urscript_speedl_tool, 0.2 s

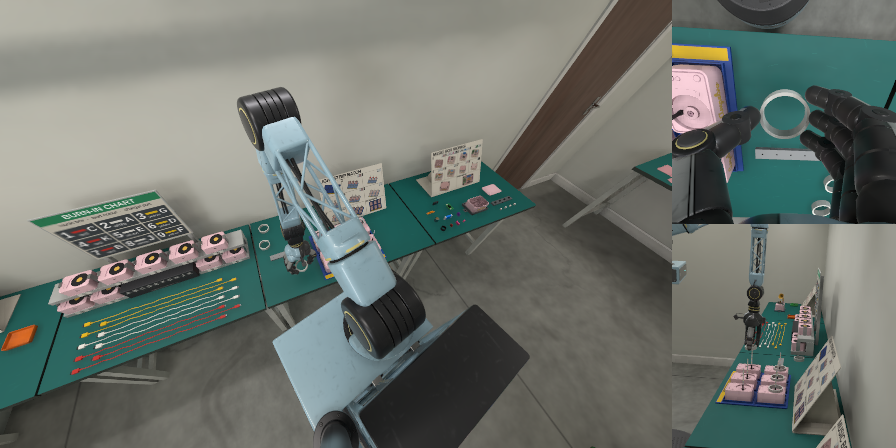R -172 1007 512, 1 100 -6, -93 -1 -37, 57, tips 0 -40 176, 30 32 177, 0 40 178, -30 33 177. Camera 1934, 0 80 60, 100 0 0

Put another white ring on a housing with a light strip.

speedl(in_tool([-0.031, -0.209, -0.126, 0.02, -0.10, -0.01]), a=5)
rq_move(185)
set_thumb([0.000, 0.000, 0.000])
set_index([0.000, 0.000, 0.000])
set_middle([0.000, 0.000, 0.000])
set_ring([0.000, 0.000, 0.000])
